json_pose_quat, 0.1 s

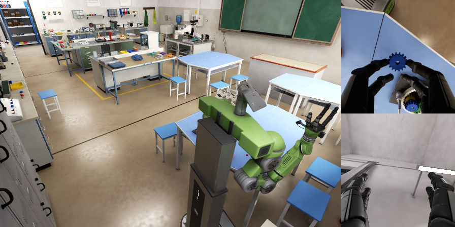R 325 -239 763, -9 -8 99, -99 -8 -9, 126, tips 18 -74 147, 18 74 147, -18 74 147, -18 -74 147. L 203 536 69, 0 0 -100, -58 82 0, 38, tips 18 25 147, 18 -29 147, -18 -18 144, -18 18 144. Base. Camera -676 -690 1233, 33 79 -51, 92 -39 0
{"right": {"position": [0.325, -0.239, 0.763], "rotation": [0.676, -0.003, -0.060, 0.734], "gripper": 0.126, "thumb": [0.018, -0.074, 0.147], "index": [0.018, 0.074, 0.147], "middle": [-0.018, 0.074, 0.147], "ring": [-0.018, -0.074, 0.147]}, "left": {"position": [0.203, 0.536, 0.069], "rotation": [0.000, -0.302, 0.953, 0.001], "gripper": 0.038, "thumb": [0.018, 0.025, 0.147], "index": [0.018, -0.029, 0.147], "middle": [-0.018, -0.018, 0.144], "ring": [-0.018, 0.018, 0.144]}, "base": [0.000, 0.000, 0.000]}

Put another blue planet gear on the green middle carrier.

{"left": {"position": [0.198, 0.555, 0.081], "rotation": [-0.003, -0.439, 0.898, -0.002], "gripper": 0.023, "thumb": [0.018, 0.017, 0.144], "index": [0.018, -0.017, 0.143], "middle": [-0.018, -0.017, 0.144], "ring": [-0.018, 0.017, 0.143]}}
